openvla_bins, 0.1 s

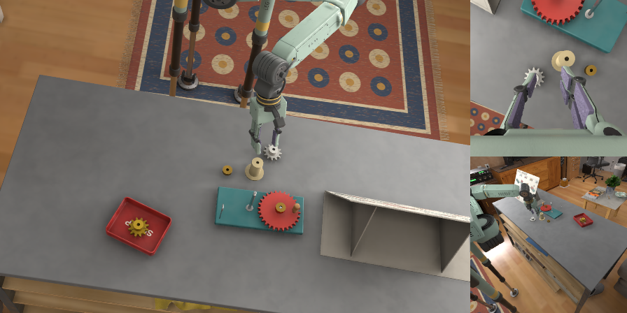R 84 -39 1617, -1 73 68, -93 24 -27, 44. Base. Camera 1461, 13 -48 -87

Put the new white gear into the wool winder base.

134 127 137 128 127 125 94 128 128 128
